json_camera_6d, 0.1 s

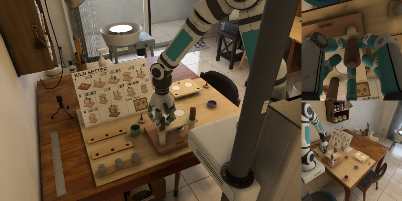R 51 88 1063, 4 83 55, -73 -36 59, 40, tips 0 -28 146, 27 -9 146, 16 23 146, -17 23 146, -27 -9 146. Base. Camera 860, -4 -82 -57
{"arm": {"position": [0.051, 0.088, 1.063], "rotation": [-0.685, 0.422, -0.594, -0.728, -0.357, 0.585], "gripper": 0.040, "thumb": [0.000, -0.028, 0.146], "index": [0.027, -0.009, 0.146], "middle": [0.016, 0.023, 0.146], "ring": [-0.017, 0.023, 0.146], "little": [-0.027, -0.009, 0.146]}, "base": [0.000, 0.000, 0.000]}

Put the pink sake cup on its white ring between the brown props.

{"arm": {"position": [0.055, 0.064, 1.048], "rotation": [-0.685, 0.422, -0.594, -0.728, -0.357, 0.585], "gripper": 0.056, "thumb": [0.000, -0.037, 0.146], "index": [0.035, -0.012, 0.146], "middle": [0.022, 0.030, 0.146], "ring": [-0.022, 0.031, 0.146], "little": [-0.035, -0.012, 0.146]}, "base": [0.000, 0.000, 0.000]}
